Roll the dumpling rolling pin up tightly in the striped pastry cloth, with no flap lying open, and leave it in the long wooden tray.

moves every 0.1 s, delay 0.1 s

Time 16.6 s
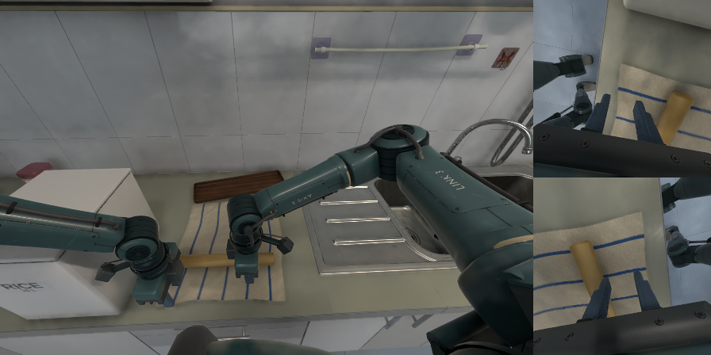C539 R487625313500600501503501400036e555545327 L440628303500600499497501600036e393522274

R526511483 L503505504e498510501
R517508488 L502504503e499509501
R508505493 L501502502e500506501
Le499502500
R500500500
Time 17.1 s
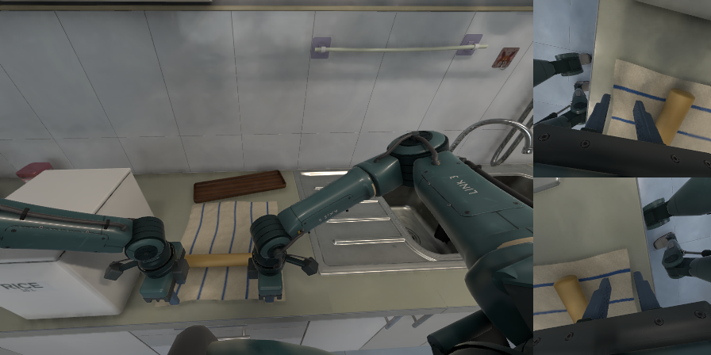C539 R497630306500600500503500400036e564547325 L442631305500600500497500600036e392527275

hold
R500501500 L500501500
R500507500 L501507500e498511500
R500515501 L501514499e495521499
R500517501 L500517499e494524498
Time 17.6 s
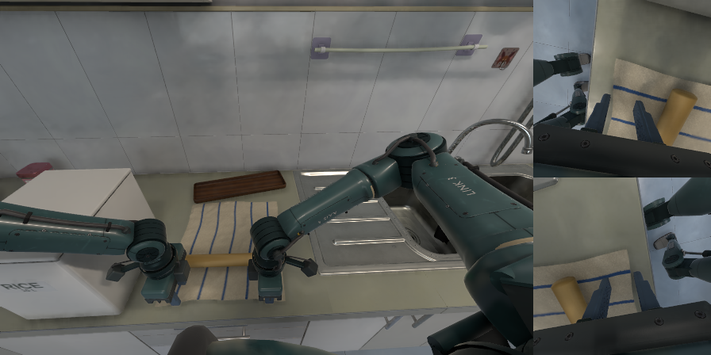C539 R497633306500600500503500400036e563549325 L442634304500600500497500600036e391532275

R500515500 L500515500e494522497
R500509500 L500509500e498513499
Le500505500
hold
hold
